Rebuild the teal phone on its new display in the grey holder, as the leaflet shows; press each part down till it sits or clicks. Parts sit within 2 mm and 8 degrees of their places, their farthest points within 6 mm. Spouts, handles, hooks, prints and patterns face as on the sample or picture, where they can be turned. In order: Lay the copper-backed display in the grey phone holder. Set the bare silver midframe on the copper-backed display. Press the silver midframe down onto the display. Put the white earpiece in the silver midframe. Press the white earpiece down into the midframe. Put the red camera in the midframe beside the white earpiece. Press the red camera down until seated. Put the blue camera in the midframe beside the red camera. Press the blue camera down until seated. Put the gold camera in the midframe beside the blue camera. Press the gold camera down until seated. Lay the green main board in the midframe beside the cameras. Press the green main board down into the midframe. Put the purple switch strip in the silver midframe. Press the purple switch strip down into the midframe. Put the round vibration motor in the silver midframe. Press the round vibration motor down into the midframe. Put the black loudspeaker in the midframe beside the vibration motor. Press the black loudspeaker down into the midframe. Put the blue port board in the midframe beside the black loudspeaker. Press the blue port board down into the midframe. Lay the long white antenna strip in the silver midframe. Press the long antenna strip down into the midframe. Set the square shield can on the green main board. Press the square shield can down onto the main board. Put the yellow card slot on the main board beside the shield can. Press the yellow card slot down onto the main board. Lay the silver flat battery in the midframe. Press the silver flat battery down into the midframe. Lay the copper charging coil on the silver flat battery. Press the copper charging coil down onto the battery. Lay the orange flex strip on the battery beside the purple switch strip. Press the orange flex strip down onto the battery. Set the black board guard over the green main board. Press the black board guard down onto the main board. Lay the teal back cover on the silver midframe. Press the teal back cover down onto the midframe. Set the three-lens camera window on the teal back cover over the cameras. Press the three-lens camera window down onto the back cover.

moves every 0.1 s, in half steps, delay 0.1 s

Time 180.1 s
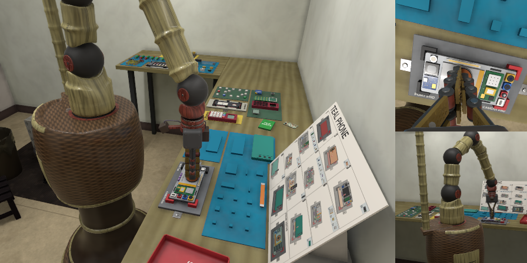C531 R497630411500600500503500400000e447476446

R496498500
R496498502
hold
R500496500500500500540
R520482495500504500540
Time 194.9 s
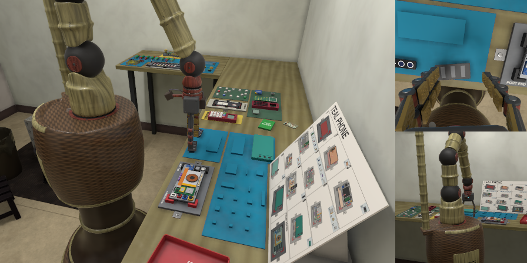C531 R496627459500600499494499400074e442469470

R499506507
hold
R497498499500500500500
hold
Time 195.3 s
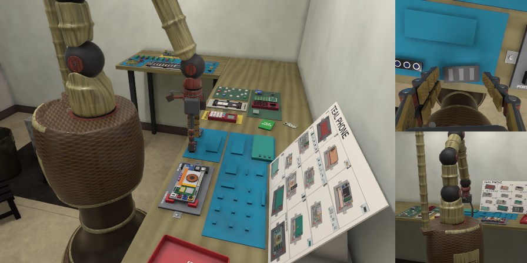C531 R497630462500600500495500400074e444470471

hold
hold
R498506501
R498516501
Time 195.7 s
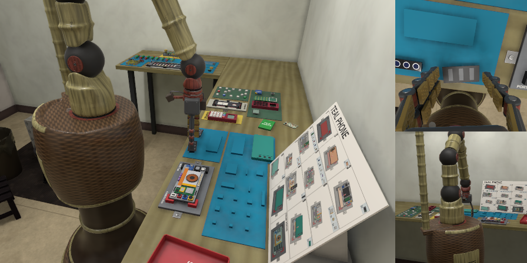C531 R497630462500600499495499400074e444470471

R498522501
R500518500
R498510501
hold
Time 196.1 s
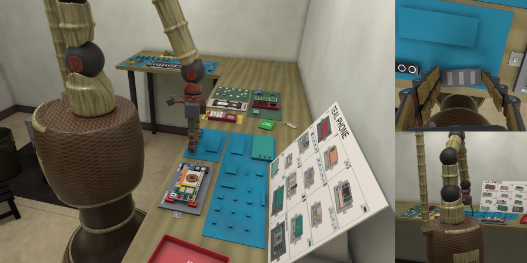C531 R497635462500600499495499400074e448472471

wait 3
R497496499500500500490
hold
hold
R498498501
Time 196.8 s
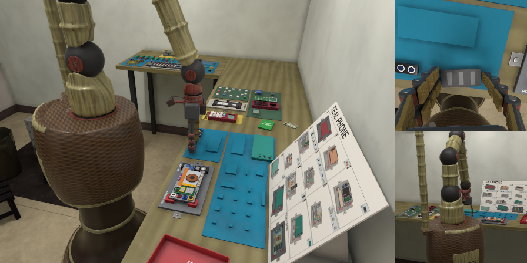C531 R497635462500600499495499400074e448473471

hold
hold
hold
hold
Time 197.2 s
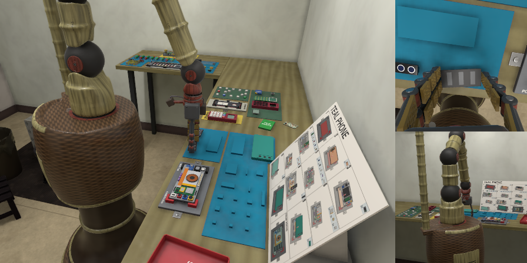C531 R497635462500600499495499400068e448473471

R498486501
R497466499500496500500
R496448486500484500500
R493444466500468500500
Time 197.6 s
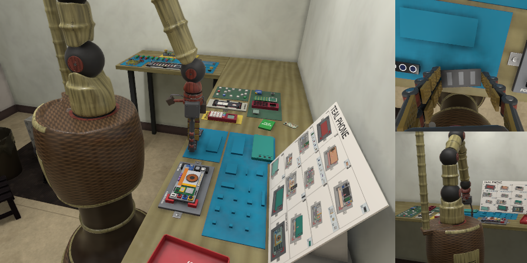C531 R497632462500600499496499400068e446471471

R493454437500452500500
R493474410500440500500
R494490392500436500500
R491498387498434501500
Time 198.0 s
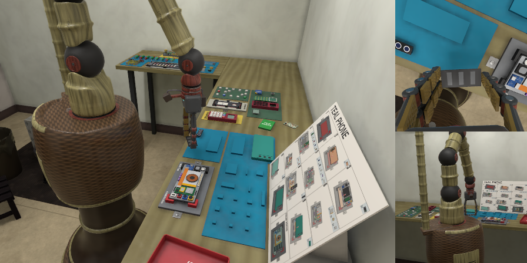C531 R496623451501600500526500403068e439467467

R490498385498434501500
R489498388496432500500
R489498388497434499500
R488498389496434500500
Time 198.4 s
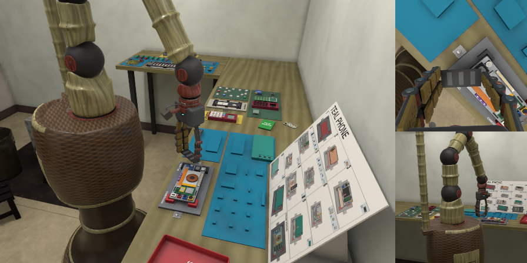C531 R494624428500600501566501425068e441469457

R489500392497436499500
R493502400497440499500
R492510417498450501500
R494518436496466500500
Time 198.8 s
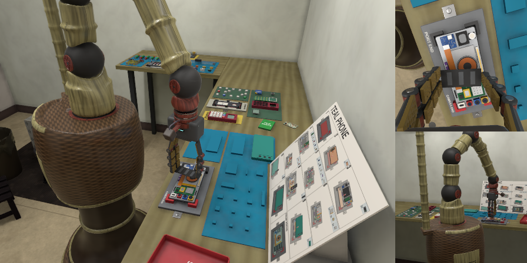C531 R493624407500600501592500460068e442472447

R496520462497480499500
R497510484
hold
hold
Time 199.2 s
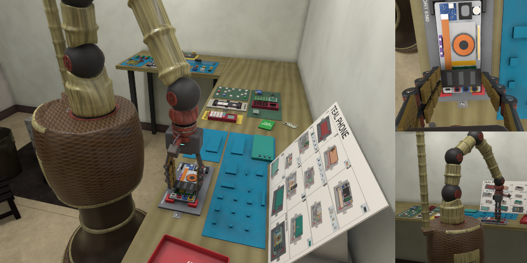C531 R492627398500600501597500477068e444475441

R496506502
R497516499
R497518499
R497512499
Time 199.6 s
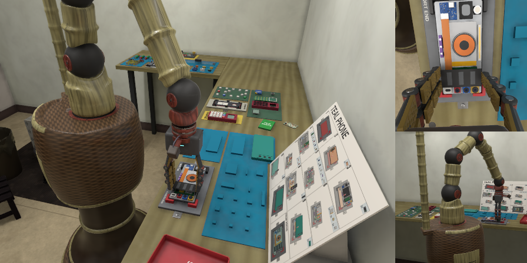C531 R492629398500600500597500477068e445476440

hold
hold
hold
R498498501500500500510
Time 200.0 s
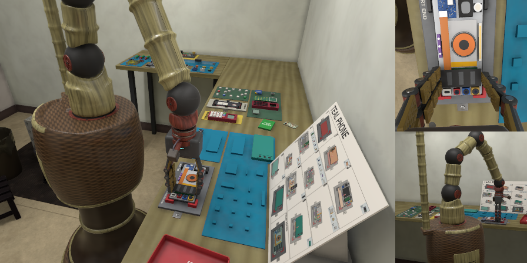C531 R492631398500600500597500477068e445477440

R498496501500500500506
hold
hold
hold
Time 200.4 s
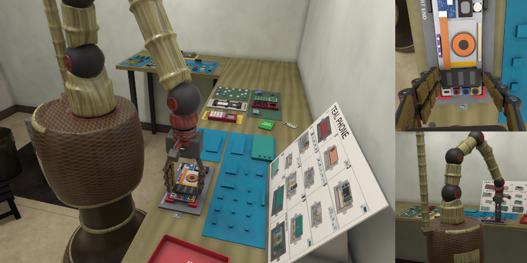C531 R492631398500600500597500477078e445477440

hold
R496488502
R496480502
R498482501
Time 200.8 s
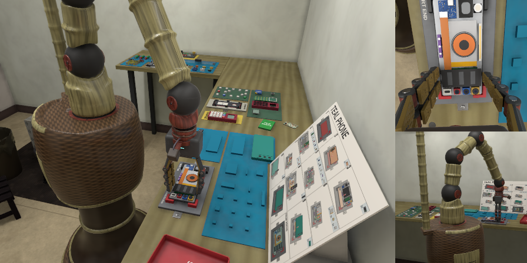C531 R492630398500600500597500477074e445477440

hold
hold
hold
hold
